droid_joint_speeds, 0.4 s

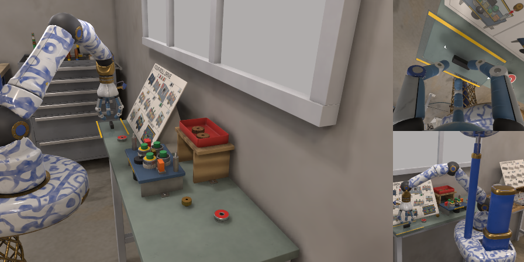R joints -65 40 20 81 -15 61 155, 170 528 58, 0 0 -100, 39 -92 0, 42, tips 0 -29 146, 25 15 146, -25 14 146. Torso joints 493. Base. Camera 567 -746 502, -1 93 -37, 100 2 2

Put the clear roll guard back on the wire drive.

[0.00, 0.01, 0.00, 0.01, 0.00, -0.02, 0.00, 0.71, 0.000, 0.000, 0.000, 0.000, 0.000, 0.000, 0.000, 0.000, 0.000, 0.000, 0.000, 0.000, 0.000]
